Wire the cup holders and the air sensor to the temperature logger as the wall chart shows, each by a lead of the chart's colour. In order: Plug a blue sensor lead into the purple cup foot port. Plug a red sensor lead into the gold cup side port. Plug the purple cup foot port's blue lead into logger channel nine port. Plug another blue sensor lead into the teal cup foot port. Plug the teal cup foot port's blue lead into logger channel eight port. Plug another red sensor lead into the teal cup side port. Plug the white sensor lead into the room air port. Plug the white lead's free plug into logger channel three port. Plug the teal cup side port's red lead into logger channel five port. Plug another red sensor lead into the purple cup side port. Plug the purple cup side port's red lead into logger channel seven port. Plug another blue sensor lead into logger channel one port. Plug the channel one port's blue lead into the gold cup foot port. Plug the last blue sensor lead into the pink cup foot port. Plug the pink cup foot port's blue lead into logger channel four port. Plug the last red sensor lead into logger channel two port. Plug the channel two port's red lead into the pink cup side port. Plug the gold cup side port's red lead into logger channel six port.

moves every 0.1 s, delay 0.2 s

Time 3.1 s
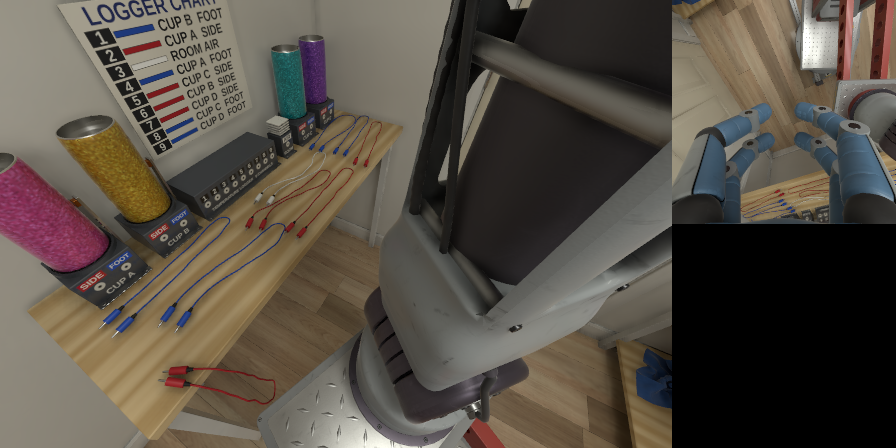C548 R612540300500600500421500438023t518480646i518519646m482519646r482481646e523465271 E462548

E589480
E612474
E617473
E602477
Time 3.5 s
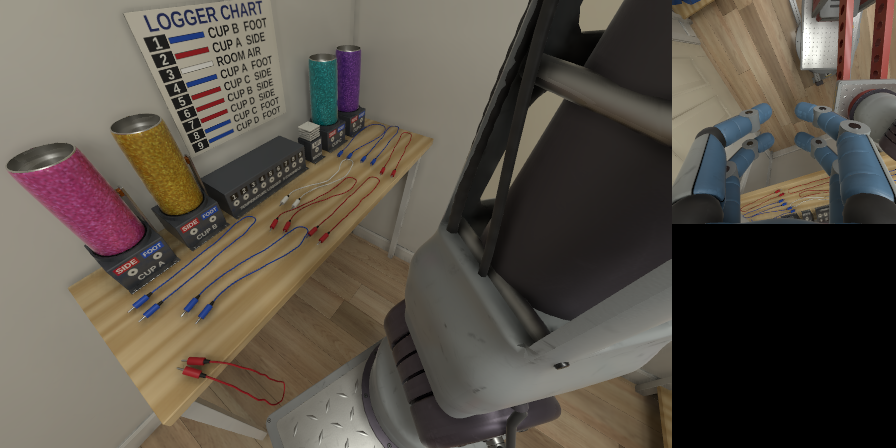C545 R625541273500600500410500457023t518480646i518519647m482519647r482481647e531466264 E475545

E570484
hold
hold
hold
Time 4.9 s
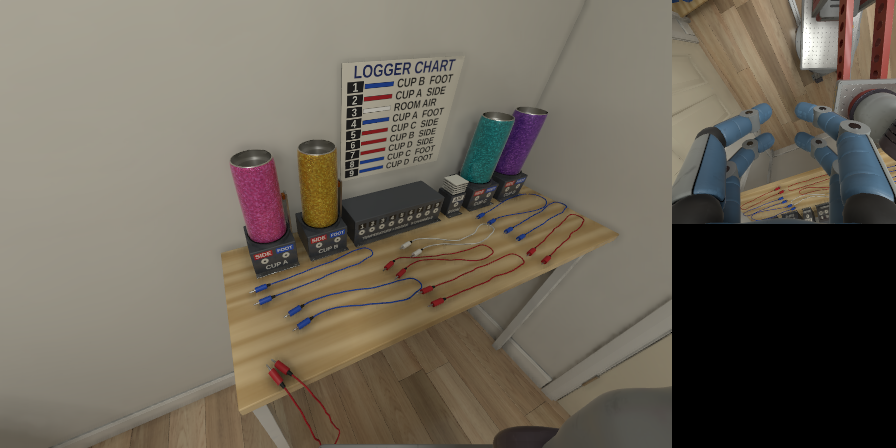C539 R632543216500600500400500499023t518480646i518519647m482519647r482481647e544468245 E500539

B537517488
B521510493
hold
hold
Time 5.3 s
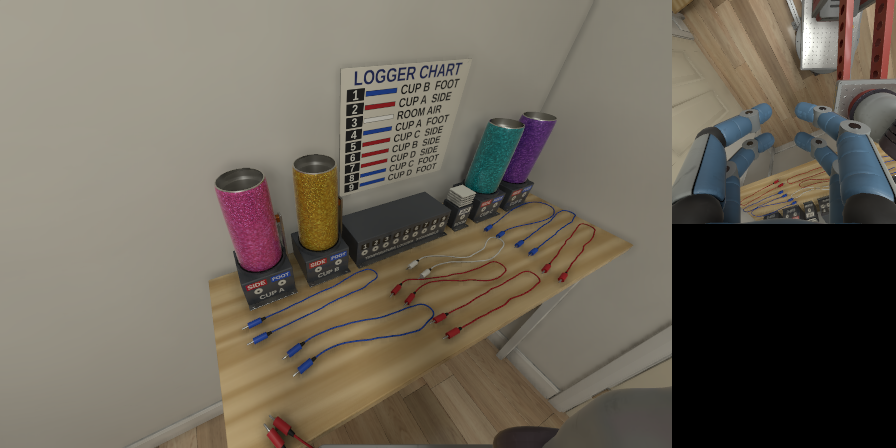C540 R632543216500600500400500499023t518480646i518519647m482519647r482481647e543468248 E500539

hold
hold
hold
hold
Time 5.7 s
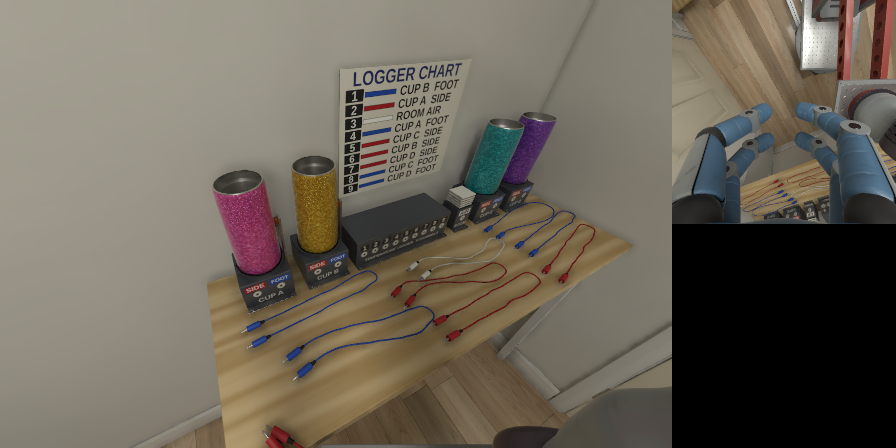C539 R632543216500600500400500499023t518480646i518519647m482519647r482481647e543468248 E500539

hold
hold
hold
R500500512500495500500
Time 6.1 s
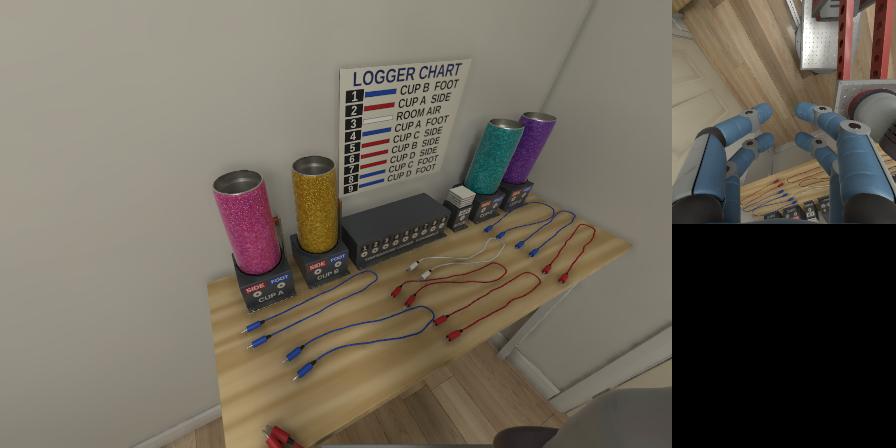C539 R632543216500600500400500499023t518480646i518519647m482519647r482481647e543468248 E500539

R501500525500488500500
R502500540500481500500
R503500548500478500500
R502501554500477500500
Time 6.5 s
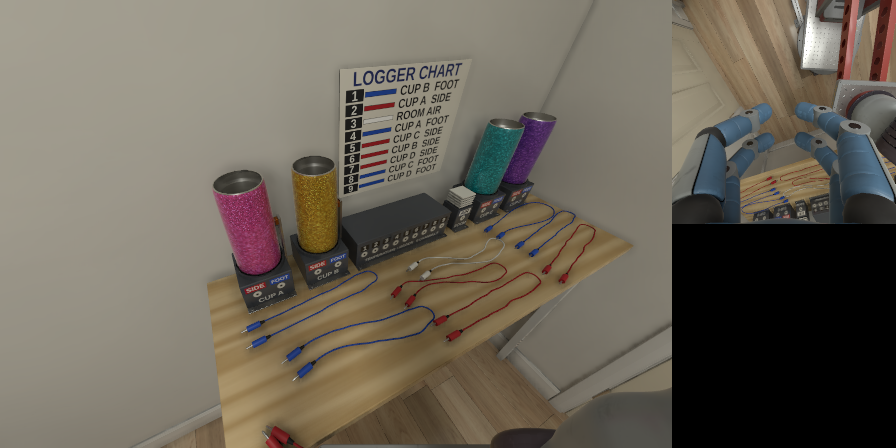C539 R632543225500600500401500485023t518480646i518519647m482519647r482481647e541468248 E500539

R502503556501477500500
R502504557501479500500
R502505556501480500500
R501506556501481500500
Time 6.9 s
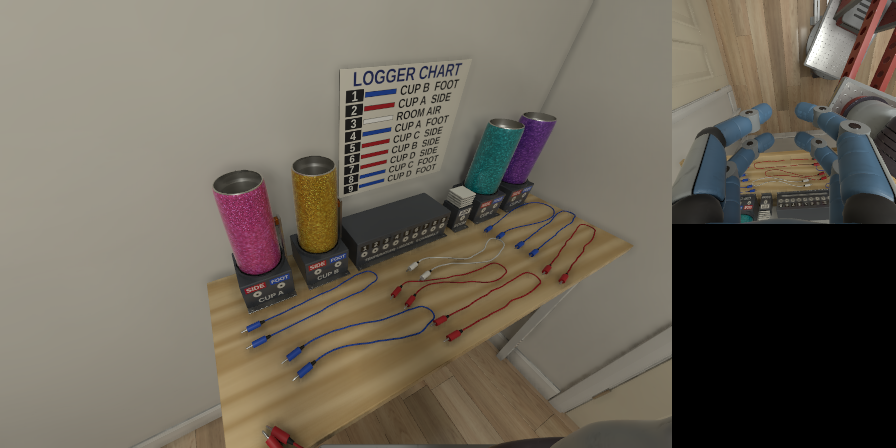C539 R633544247499600499411499455023t518480646i518519647m482519647r482481647e539469245 E500539

R501507556501481500500
R501508556501482500500
R501509556501482500500
R501510556501482500500
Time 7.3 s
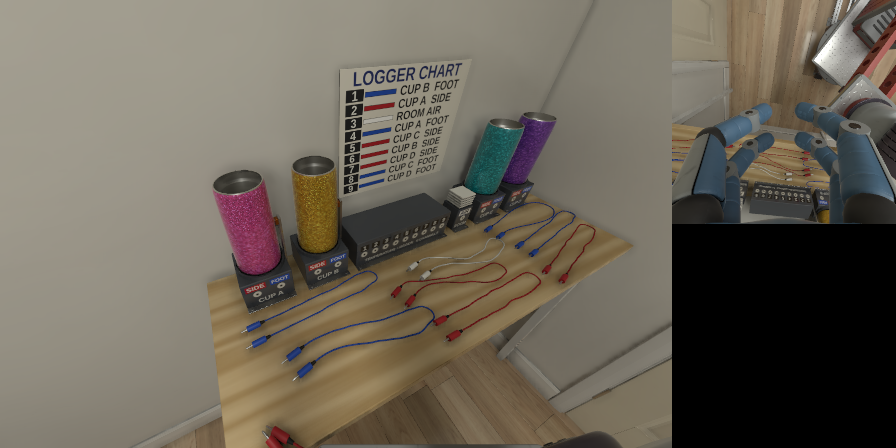C539 R633547270499600499426499433023t518480646i518519647m482519647r482481647e544468244 E500539

R501511556501483500500
R501512556501483500500
R501513556502484500500
R501515555501484500500
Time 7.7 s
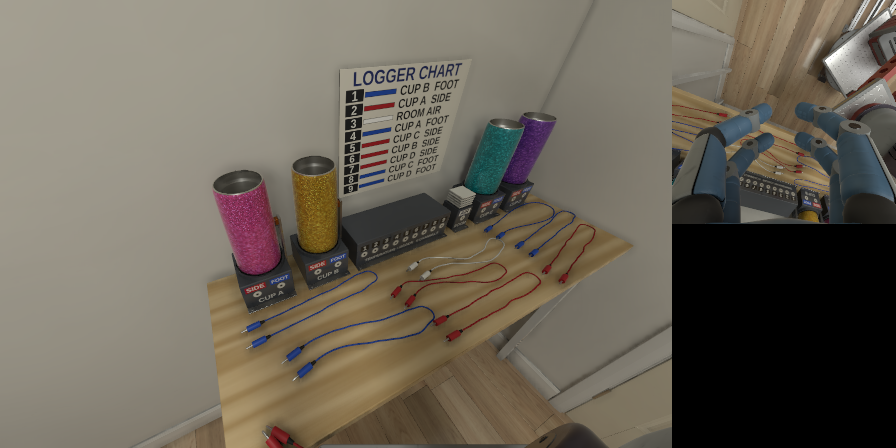C539 R633551293500600499444499417023t518480646i518519647m482519647r482481647e552468247 E500539

R501516554501484500500
R501517555501483500500
R500518554501484500500
R500520554501484500500
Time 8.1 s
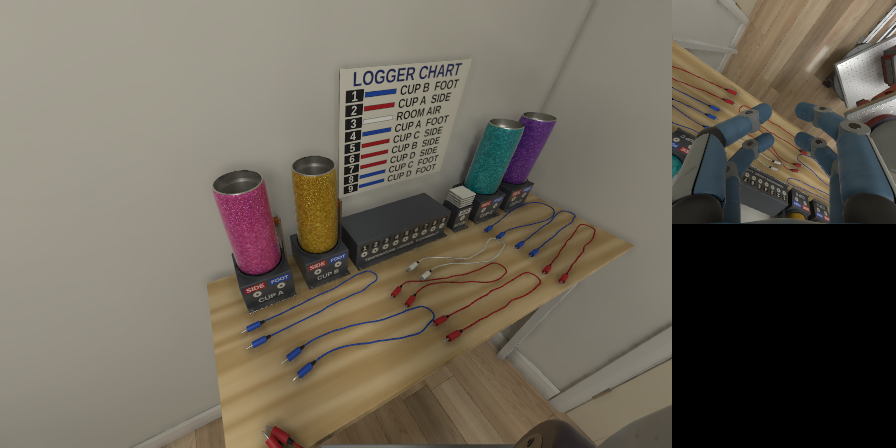C539 R633557315500600499464499407023t518480646i518519647m482519647r482481647e563469256 E500539

R500520553501484500500
R500521552501484500500
R499523551501484500500
R499525551501484500500
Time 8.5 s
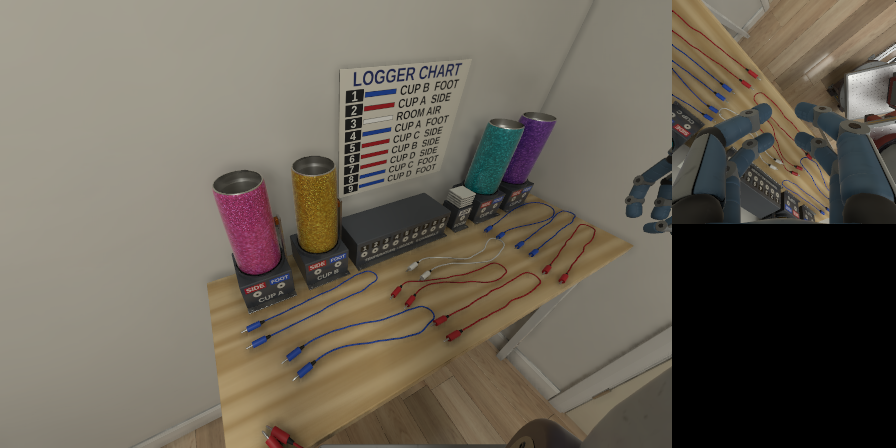C539 R632565336500600499486499401023t518480646i518519647m482519647r482481647e572473270 E500539

R499526551501484500500
R499528550501484500500
R499529548501484500500
R499531547501484500500
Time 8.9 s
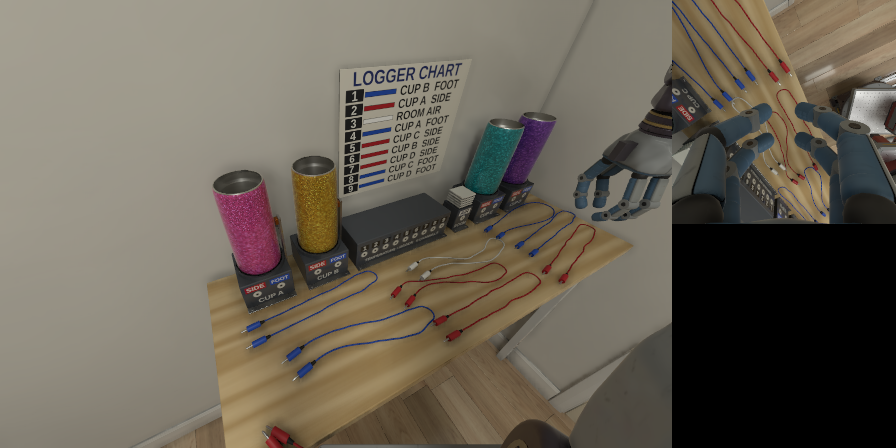C539 R632576357500600499509499400023t518480646i518519647m482519647r482481647e579480285 E500539

R498532546501483500500
R498535544500483499500
R498536543500483499500
R498539541501483500500
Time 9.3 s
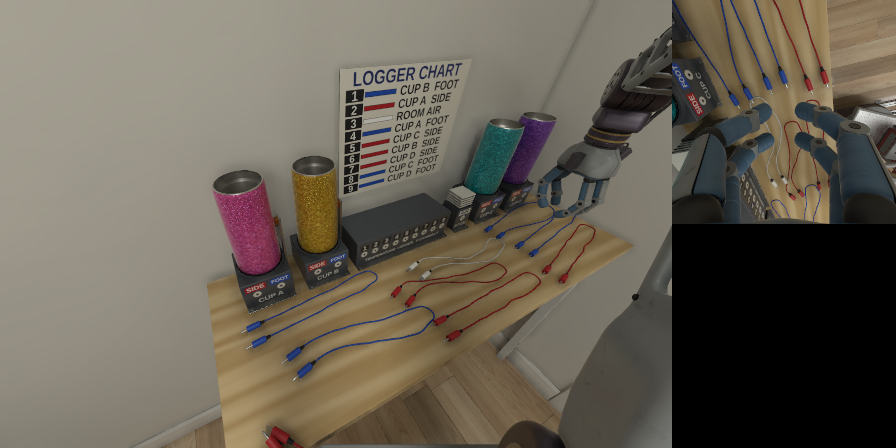C539 R631589375500600499532499405023t518480646i518519647m482519647r482481647e585490301 E500539

R499540537501483500500
R498538531501485500500
R498534525501488500500
R499527516501493500500
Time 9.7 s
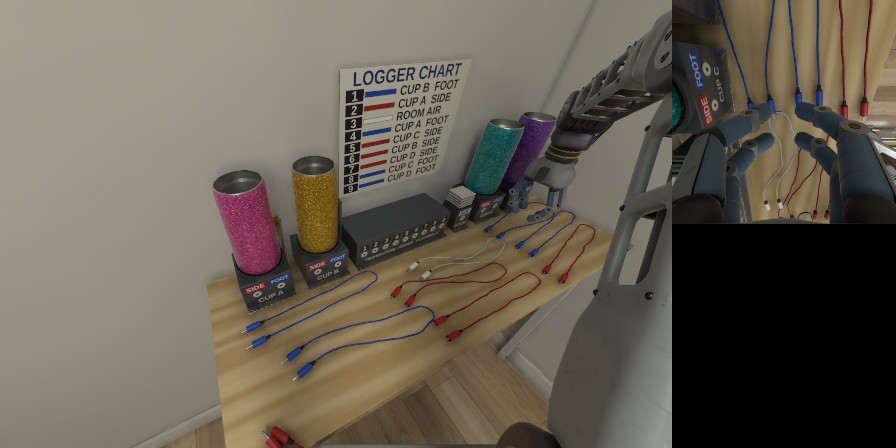C539 R630605390500600499553500415023t518480646i518519647m482519647r482481647e588503315 E500539

R500521510
R500511504
R500504501500500500500
hold
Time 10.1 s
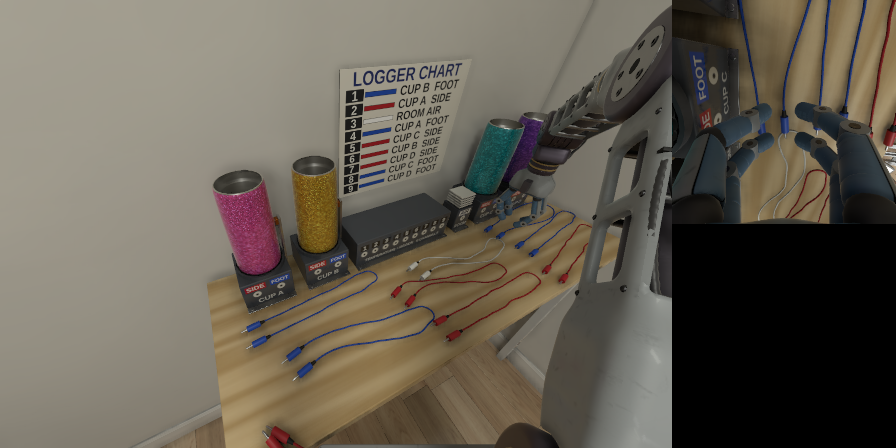C539 R630614395500600500558500419023t518480646i518519647m482519647r482481647e590509320 E500539

hold
R500500500
R499505500500499500500t500502500i500498500m500498500r500502500
R498514498500498500500t500504499i500493498m500493498r500507498
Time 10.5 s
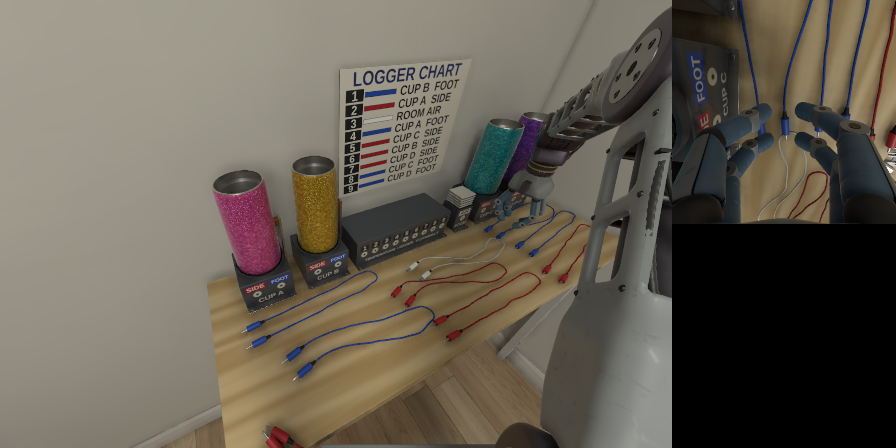C539 R630614395500600500558500419023t518480646i518519647m482519647r482481647e590509320 E500539

R498522497500498500500t500500501i500499500m500499500r500501500
R499525497t500502500i500497499m500497499r500503499
R499523499500499499500t500507498i500490497m500490497r500510497
R500517500t500502500i500499501m500499501r500501501
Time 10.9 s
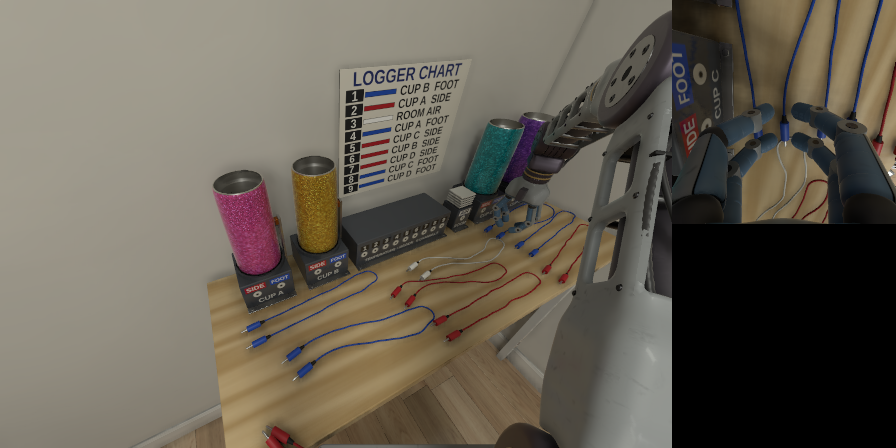C539 R629621394500600500560500420018t518482647i518516646m482516646r482484646e590512321 E500539

R500510500t500503501i500498502m500498502r500502502
R500506499t500501500i500499500m500499500r500502500
Rt500504498i500494497m500493497r500507497
Rt500507497i500490496m500489496r500511496
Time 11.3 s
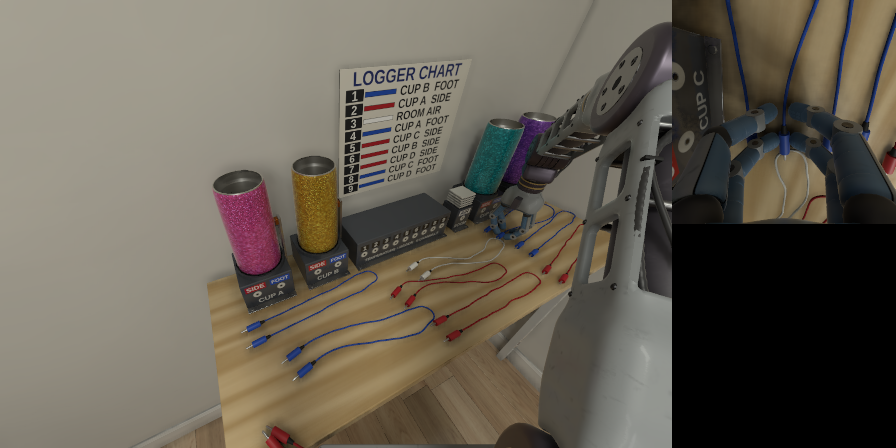C539 R629625394501600500561500420009t518487646i518512646m482513646r482487646e591513322 E500539

Rt500506498i500491497m500488496r500511496
Rt500505499i500493498m500487496r500512496
Rt500505498i500493497m500486495r500514495
Rt500506497i500492496m500485494r500515494
R501496499t500507497i500490495m500484493r500517493
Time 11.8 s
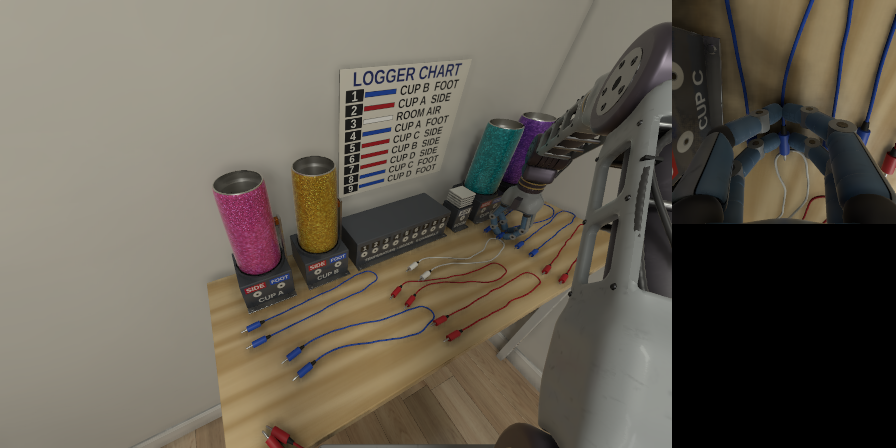C539 R629625394500600500561500420000t518492644i518505644m482511645r482488645e591513322 E500539

R503487499t500508497i500489495m500482493r500518493
R511474498501499500500t500508496i500488494m500481492r500519492
R520467498t500509496i500486493m500480491r500521491
R522470500501491499500t500511495i500485492m500478489r500522489
R516481503501480497500i500483492m500477489r500524489
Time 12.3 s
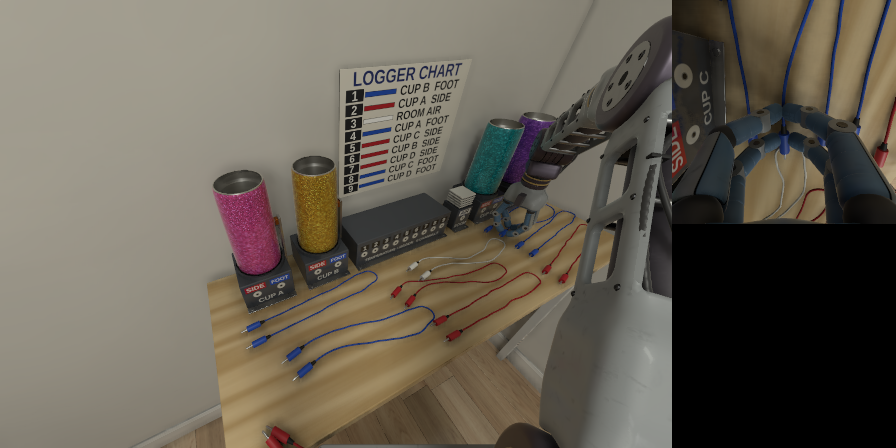C539 R632619394500600500561500421000t518493644i518505644m482511646r482488646e592510319 E500539

R512487505501467494500t500512494i500482491m500476488r500525488
R513488507500457492500t500513494i500481490m500474487r500526487
R513489508499451491500t500515492i500480488m500473485r500527485
R513491508498448490500i500479487m500472484r500529484
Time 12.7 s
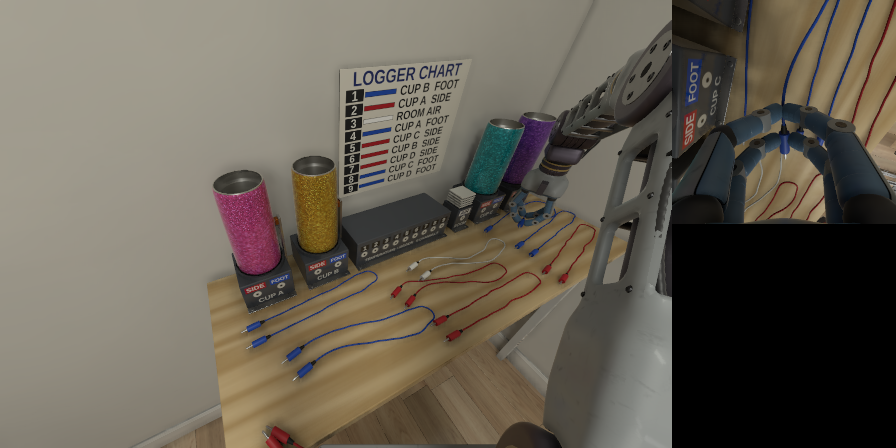C539 R639611395505600503583497445000t519493645i518504644m482511646r482489646e592509318 E500539

R512493507497447489500t500515492i500478487m500471484
R511495506496447488500
R510498505494447487500
R511499505493448487500
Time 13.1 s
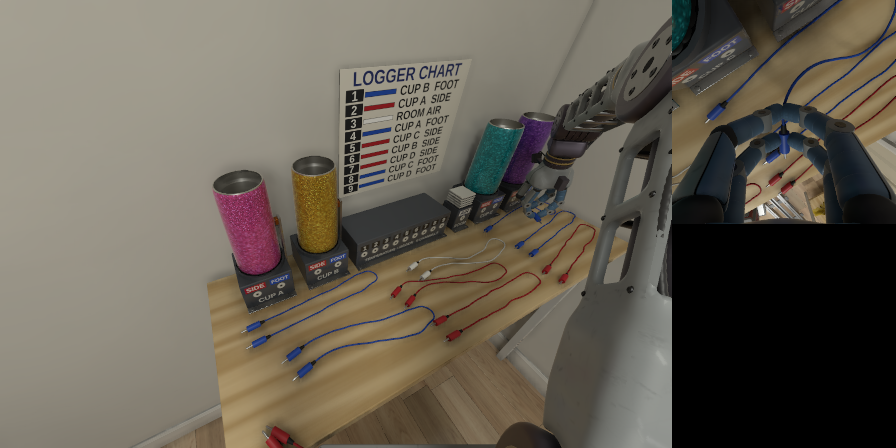C539 R644607398516598507598483514000t518494644i518505644m482511646r482489646e591508317 E500539

R511501505491448486500
R512502504490449485500
R512503504488449485500i500477486
R513504504487450484500
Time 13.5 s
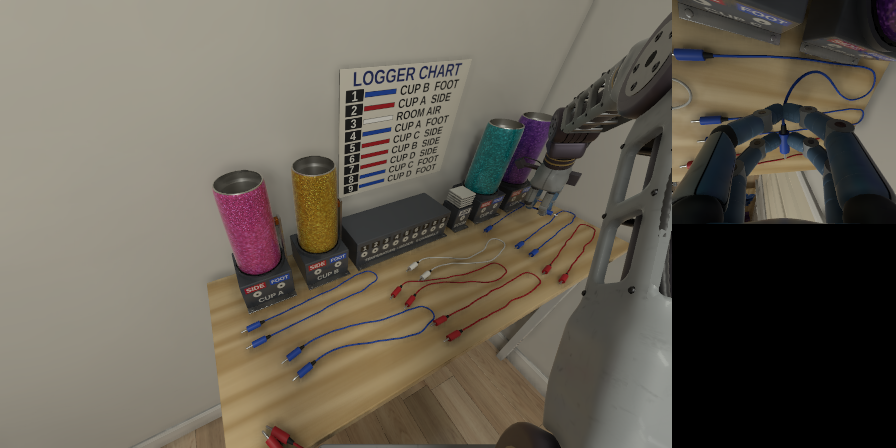C539 R649607401526596513559473577000t518494644i518505645m482511646r482489646e590507317 E500539

R514505504485450483500
R514506505484451483500
R515506506483452482500
R516506506482452481500
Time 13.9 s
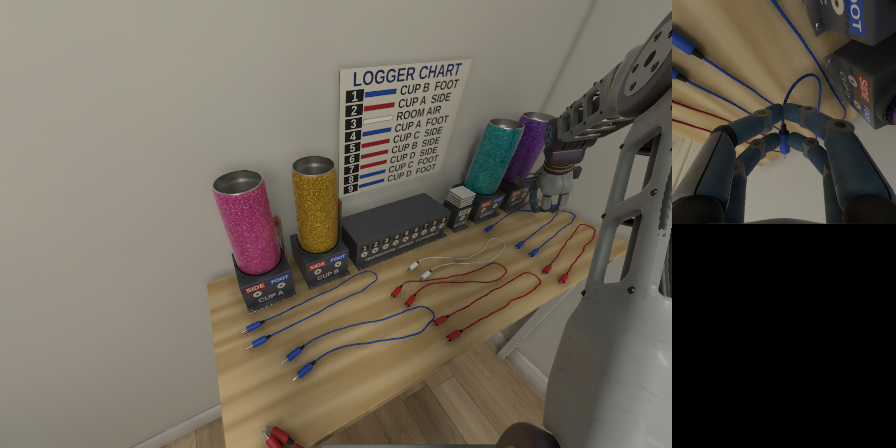C539 R654608402537591518489485598000t518494644i518505644m482511646r482489646e591508318 E500539

R516506507480453480500
R517506509478454480500
R516506512477455479500
R515506513477456479500
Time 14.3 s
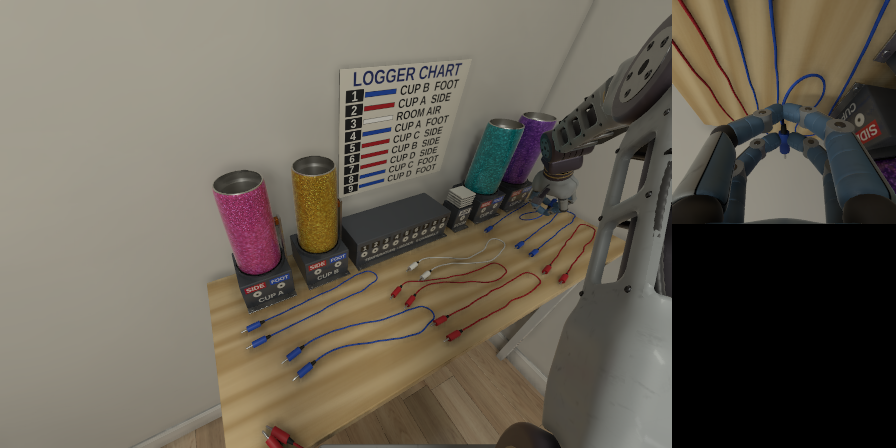C539 R661611405546586523431519569000t518494644i518505644m482511646r482489646e592511320 E500539

R512506515476458479500
R511506516475460479500
R508506516478465481500
R505505514482473484500
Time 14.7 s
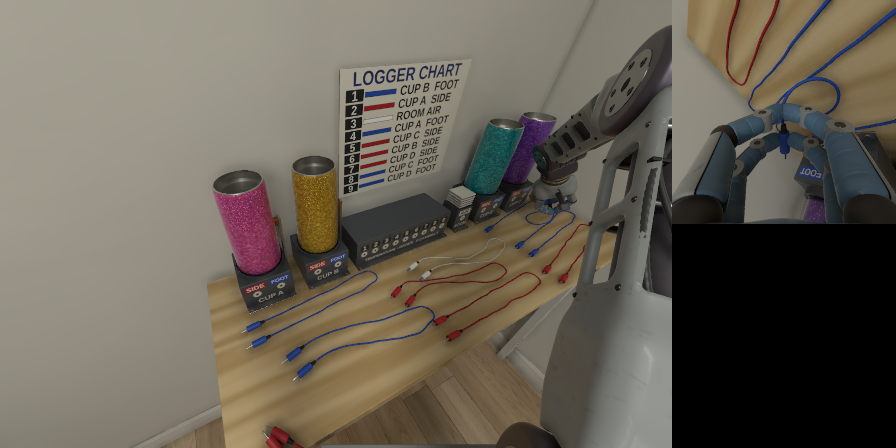C539 R667613411555579527417556507000t518494644i518505644m482511646r482489646e593516323 E500539

R501505513489483489500
R498508513495492495500
R498506510
R499503505
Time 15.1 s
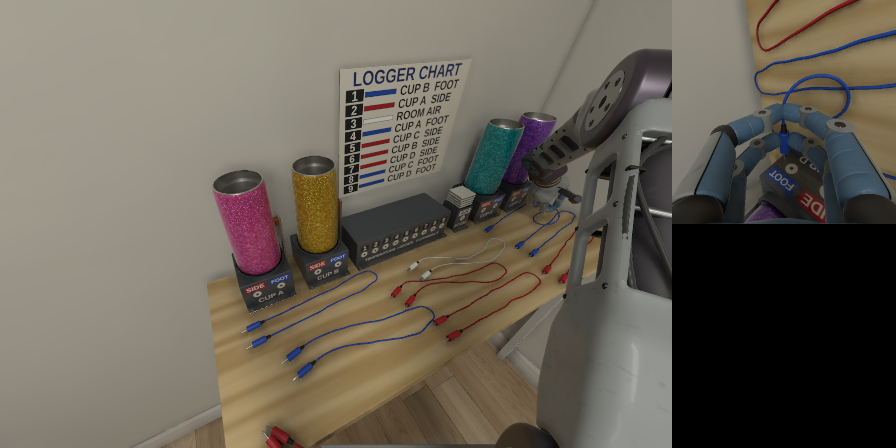C539 R669615417561574530434567468000t518494644i518505644m482511646r482489646e593521327 E500539

hold
hold
hold
R498501502
R497503505
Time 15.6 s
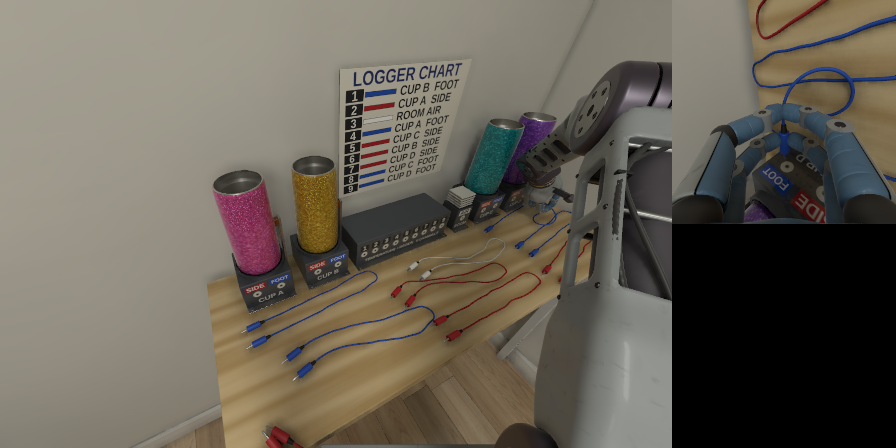C539 R668617419561574530434568467000t518494644i518505644m482511646r482489646e593522327 E500539

R496503507
R496501507
R496499506
R497500506
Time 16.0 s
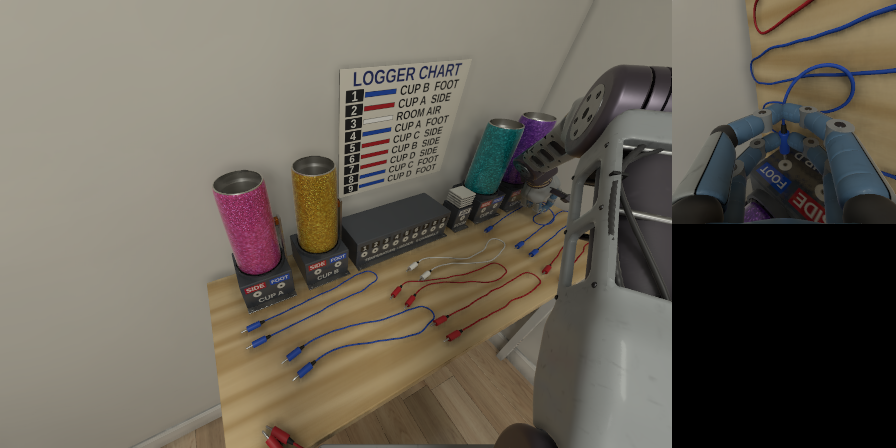C539 R667618421561574530434568467000t518494644i518505644m482511646r482489646e592523329 E500539

R498500505
R498500505
R498500503
hold
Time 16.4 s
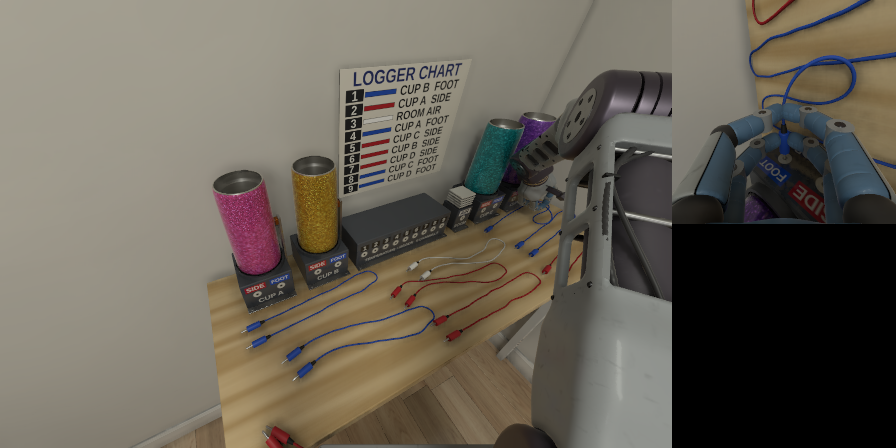C539 R666617423561574530434568467000t518494644i518504644m482511646r482489646e592525330 E500539

hold
hold
R498500503t500516491i500476485m500470482r500531482
R497500505i500475485m500469482r500532482
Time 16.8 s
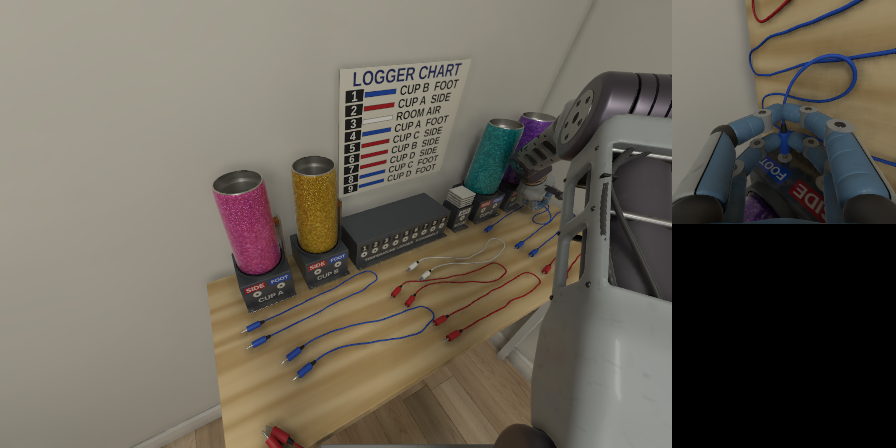C539 R666617423561574530434568467000t518494644i518504644m482511646r482489646e592525330 E500539

R496500507t500517491m500468482
R496500508i500475484r500532481
R495500509
R494500510t500517490m500468481
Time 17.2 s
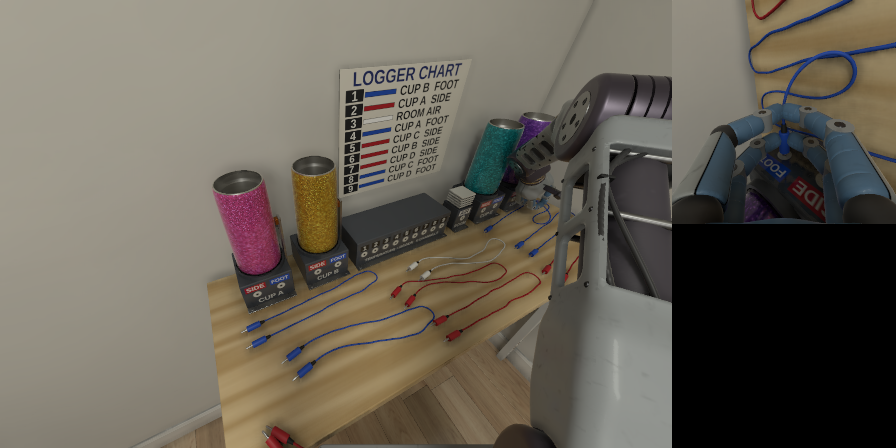C539 R665617424561574529434567468000t518494644i518504644m482510646r482489646e591526331 E500539

hold
hold
R499500501
R501500498
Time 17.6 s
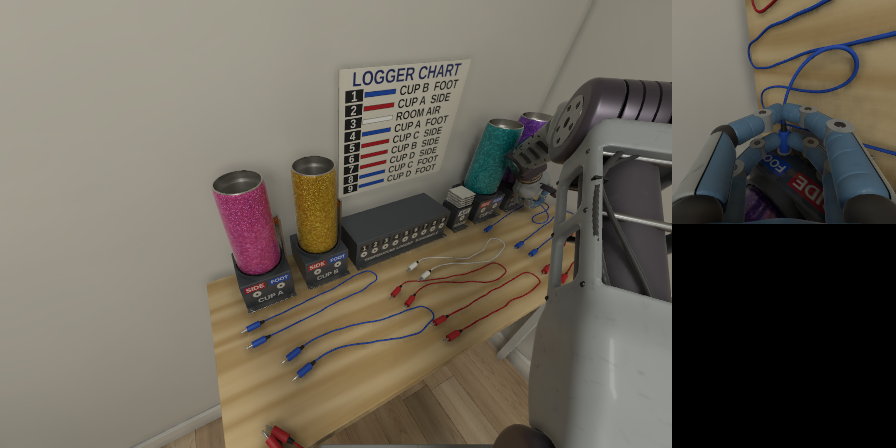C539 R664617426561574529434567468000t518494644i518504644m482510646r482489646e591527331 E500539

R501500497
hold
hold
hold
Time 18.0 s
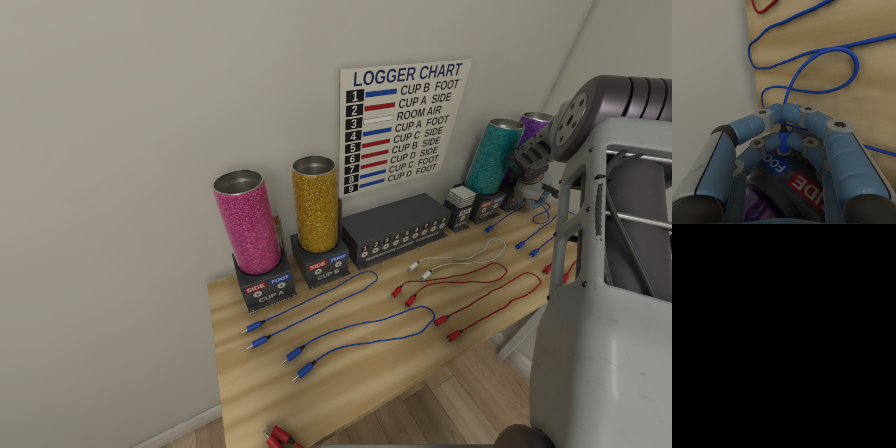C539 R665617425561574530434568468000t518495644i518504644m482510646r482489646e591525331 E500539

hold
hold
hold
hold
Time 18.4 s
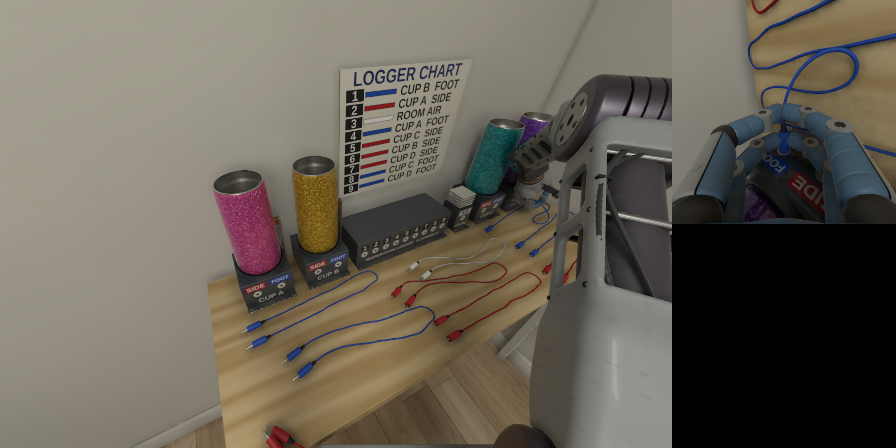C539 R665617425561574530434568468000t518495644i518504644m482510646r482489646e591525331 E500539

hold
hold
hold
E500507
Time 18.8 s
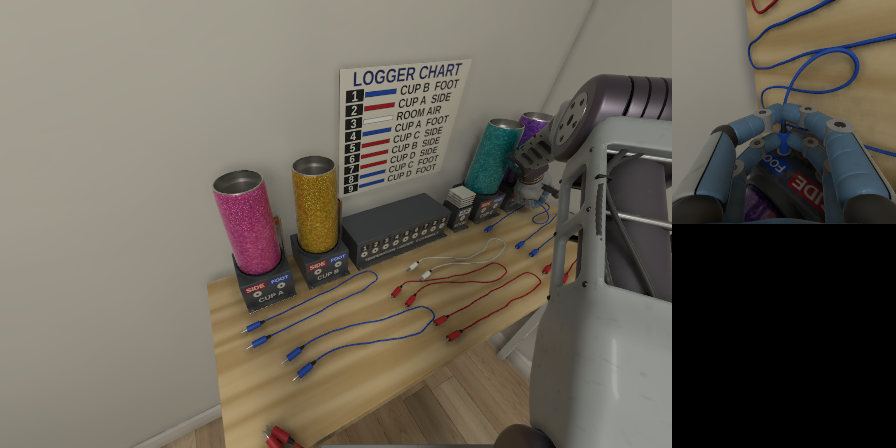C539 R665617425561574530434568468000t518495644i518504644m482510646r482489646e591525331 E500539

E500526
E500550
E500564
E500555
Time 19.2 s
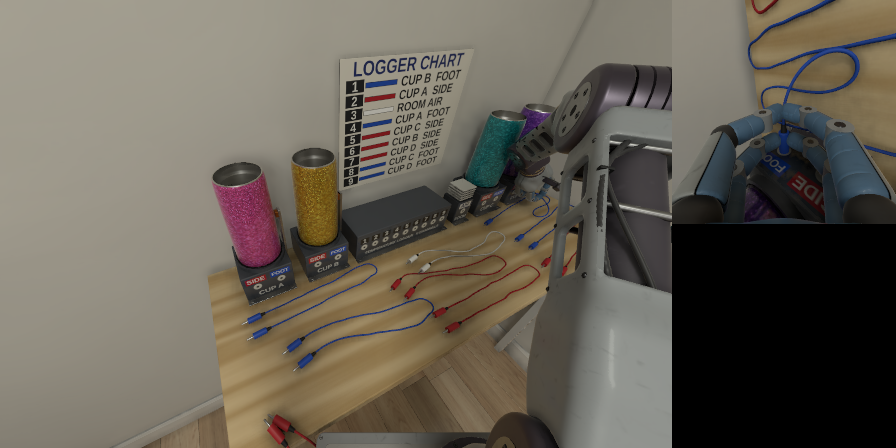C544 R664616426561574530434568467000t518495644i518504644m482510646r482489646e591524332 E500544

hold
hold
hold
hold
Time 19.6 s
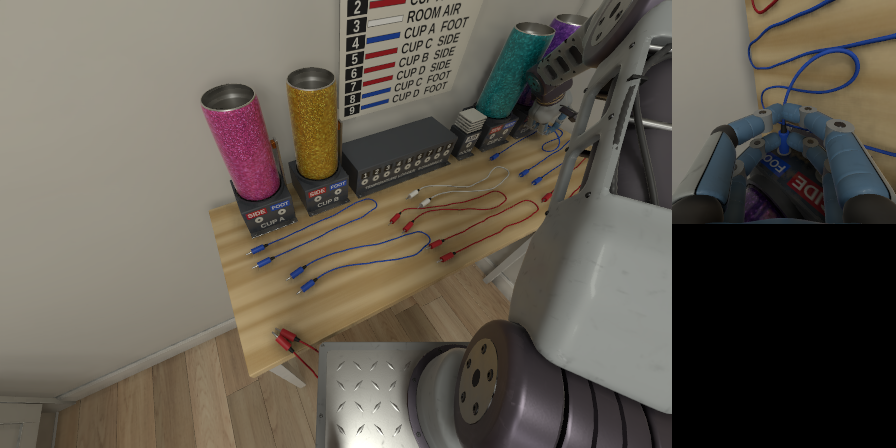C555 R664612429561574530434568467000t518495644i518504644m482510646r482489646e591520334 E500555

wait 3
R501500499t500514492i500479487m500472484r500529484
R500500500t500503497i500492495m500486493r500515493
Rt500492501i500508501m500502499r500499499
R499499499t500489502i500513502m500507500r500494500
